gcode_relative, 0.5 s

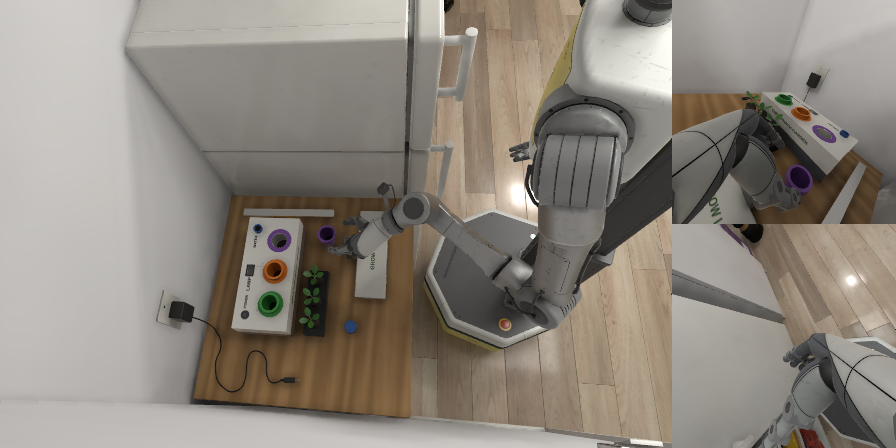R 118 -189 803, 81 51 -29, 8 -58 -81, 104, tips 9 -10 133, 25 112 135, 7 113 135, -11 113 131. L 472 317 977, 79 -6 -61, -6 -100 2, 43, tips 12 -11 134, 16 -92 136, 7 -47 80, -11 -43 71. Base. Camera 182 646 2046, 27 -30 -92, -90 -41 -13

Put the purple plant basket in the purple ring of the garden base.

T2 G91 G1 X34.2 Y-2.8 Z-37.0 A0.0 B0.0 C0.0 S42.8
